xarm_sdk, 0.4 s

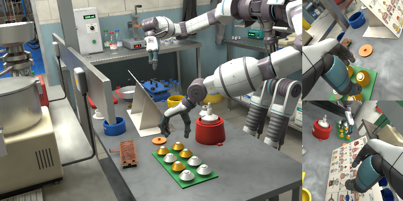R 571 -279 302, 0 0 -100, 50 86 0, 26, tips 22 26 153, 22 90 155, 9 54 92. L 702 208 94, 1 0 -100, -69 73 -1, 69, tips 21 -13 153, 34 -103 154, 9 -103 154. Base. Camera 1266 1349 716, -35 -88 -34, -91 40 -9
right.set_servo_cartesian([570.9, -279.0, 301.7, -179.8, 0.2, 149.8])
right.set_gripper_position(188)
right.move_thumb(21.7, 25.5, 153.5)
right.move_index(22.2, 90.1, 154.8)
right.move_middle(8.8, 54.4, 92.4)
left.set_servo_cartesian([702.2, 208.0, 94.3, -179.7, 0.1, -136.5])
left.set_gripper_position(494)
left.move_thumb(21.2, -13.2, 153.1)
left.move_index(33.8, -102.6, 154.2)
left.move_middle(9.4, -103.0, 154.1)
base.move(0.0, 0.0, 0.0)

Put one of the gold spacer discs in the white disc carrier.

right.set_servo_cartesian([571.1, -279.1, 301.8, -179.9, 0.2, 149.8])
right.set_gripper_position(191)
right.move_index(21.8, 90.4, 155.2)
right.move_middle(8.8, 54.4, 92.6)
left.set_servo_cartesian([699.6, 207.6, 45.2, -179.8, 0.0, -137.0])
left.set_gripper_position(495)
left.move_thumb(21.3, -13.6, 153.2)
left.move_index(33.8, -102.8, 154.2)
left.move_middle(9.3, -103.0, 154.0)
base.move(-0.1, -0.1, 0.0)
